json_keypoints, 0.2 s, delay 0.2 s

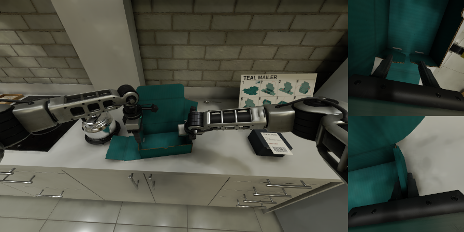R 513 -67 854, 45 6 -89, 13 -99 0, 9. L 473 159 905, 2 0 -100, -100 -9 -2, 62. Base. Head 0 41. Camera 121 -1 1325, 75 0 -66, 0 -100 0
{"right": {"points": [459.2, -74.4, 960.4, 511.4, -53.1, 853.5, 515.2, -81.9, 853.5]}, "left": {"points": [471.5, 158.5, 1025.3, 432.7, 155.2, 904.7, 514.2, 162.4, 906.0]}, "base": [0.0, 0.0, 0.000], "head": [0.000, 0.721]}

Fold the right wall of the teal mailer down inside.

{"right": {"points": [457.0, -69.6, 937.9, 507.8, -45.1, 828.9, 514.4, -95.7, 832.6]}, "left": {"points": [471.6, 159.2, 1017.4, 430.7, 155.8, 897.4, 512.8, 163.0, 897.5]}, "base": [-0.2, 0.1, 0.001]}
